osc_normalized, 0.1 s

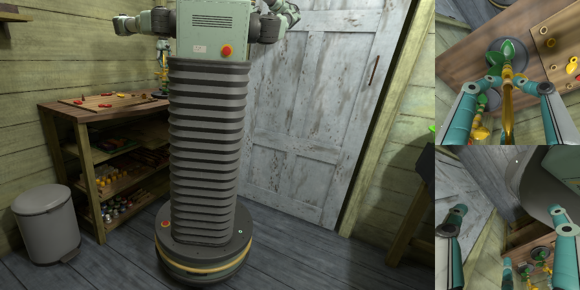R 239 -138 1171, 0 0 -100, 0 100 0, 142, tips 0 -82 147, 71 41 147, -71 41 147. L 518 365 1008, 0 0 -100, -91 42 1, 23, tips 0 19 147, 16 -9 147, -18 -10 147. Base. Camera -997 -95 1117, 92 5 -39, 8 -100 6

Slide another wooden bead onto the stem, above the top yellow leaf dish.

[0.000, 0.000, 0.000, 0.000, 0.000, 0.000, -1.00, 0.000, 0.000, 0.000, 0.000, 0.000, 0.000, 0.000, 0.000, 0.000, 0.000, 0.000, 0.000, 0.000, 0.000, 0.000, 0.62, 0.000, 0.010, -0.005, 0.009, -0.001, -0.004, -0.010, -0.002, -0.004, 0.000, 0.000, 0.000]
